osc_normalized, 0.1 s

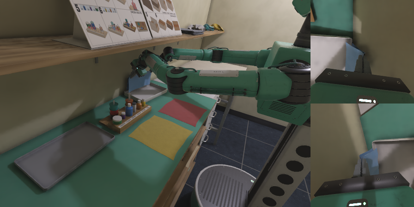R 864 -153 147, 64 -7 -77, -76 10 -64, 3. L 893 65 148, 64 -8 -77, 76 -10 64, 3. Base. Camera 231 948 546, 40 -78 -48, -86 -50 10

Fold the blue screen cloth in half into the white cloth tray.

[-0.008, -0.004, -0.030, 0.000, 0.000, 0.000, 1.00, -0.001, -0.001, -0.024, 0.000, 0.000, 0.000, 1.00, 0.000, 0.000, 0.000]
